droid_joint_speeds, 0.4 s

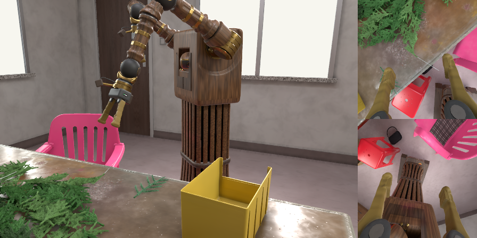R joints 129 13 75 103 125 78 -98, 365 5 390, 0 0 -100, 0 -100 0, 100. L joints 127 0 -7 102 60 7 -48, 555 324 181, 44 22 -87, 29 -95 -9, 100. Torso joints 368. Camera 671 1305 417, -35 -91 -23, -93 36 1

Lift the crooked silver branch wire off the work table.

[0.00, 0.00, 0.00, 0.00, 0.00, 0.00, 0.00, 0.00, -0.56, 0.02, 0.48, -0.46, 0.72, 0.86, 0.25, 0.00, -0.001]
